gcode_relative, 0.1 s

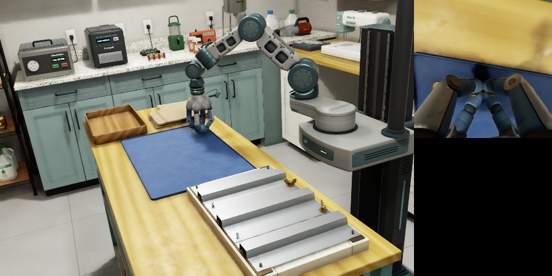R 431 -422 25, 0 0 -100, 57 82 0, 8, tips 0 -13 158, 14 0 157, 0 14 158, -14 0 157. Base. Camera 953 1156 650, -30 -88 -37, -93 36 -9

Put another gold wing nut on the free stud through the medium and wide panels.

G91 G1 X0.2 Y2.2 Z15.7 A0.1 B0.0 C1.5 S0.0
M100 (index) 1.0 0.0 0.1
